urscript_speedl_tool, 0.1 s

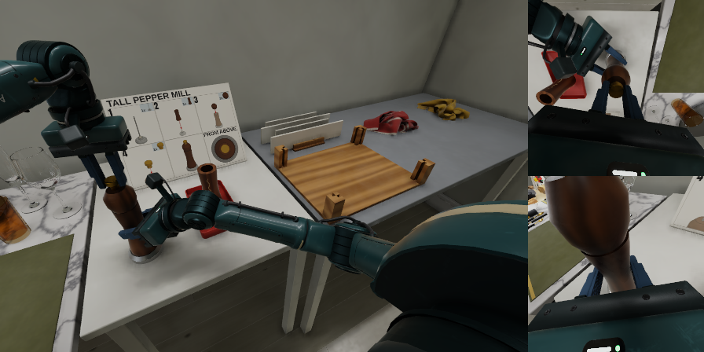R -302 416 362, -88 44 20, 22 0 98, 45. L -300 283 361, -1 100 0, -97 -1 -24, 24. Base. Camera 511, 0 60 80, 100 0 0

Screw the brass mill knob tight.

speedl(in_tool([0.000, 0.000, 0.000, 0.00, 0.00, 0.00]), a=5) # right
rq_move(172) # right
speedl(in_tool([0.004, 0.000, 0.001, 0.00, 0.00, 0.41]), a=5) # left
rq_move(254) # left
set_base([0.000, 0.000, 0.00])
